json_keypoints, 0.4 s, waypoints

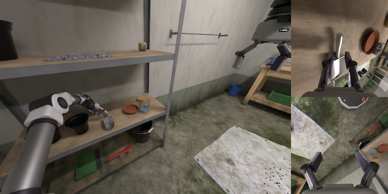R 563 -247 531, 0 0 -100, 0 100 0, 96. L 690 552 61, 41 -33 -85, 58 -62 53, 32. Camera 142 25 617, 84 22 -50, 26 -97 0
{"right": {"points": [563.6, -246.7, 651.5, 563.3, -304.9, 531.5, 563.4, -188.9, 531.4]}, "left": {"points": [640.5, 592.3, 163.1, 704.9, 536.4, 74.8, 674.7, 568.3, 47.7]}}

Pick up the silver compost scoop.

{"right": {"points": [563.7, -247.1, 651.3, 563.6, -305.1, 531.3, 563.6, -189.1, 531.3]}, "left": {"points": [649.5, 579.1, 125.7, 714.7, 523.6, 37.8, 684.4, 555.2, 10.5]}}
